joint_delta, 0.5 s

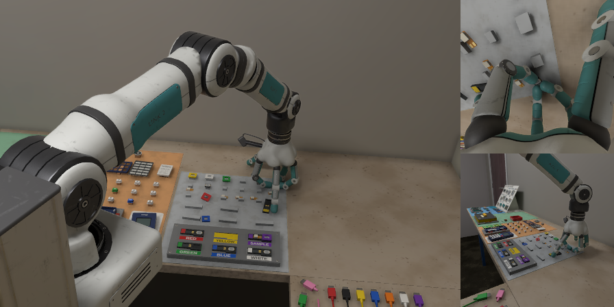R joints 7 73 54 0 53 43, 752 -82 1, 0 0 -100, 65 -76 0, 10, tips 0 -13 133, 111 -36 131, 8 11 133, -8 11 132, -109 -35 132. Torso joints 736. Base. Camera -356 -451 822, 77 35 -53, 44 -90 4

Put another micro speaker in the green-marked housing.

R500489507500504500496t500501500i496501503m498499499r501499499l503500503 B500500500
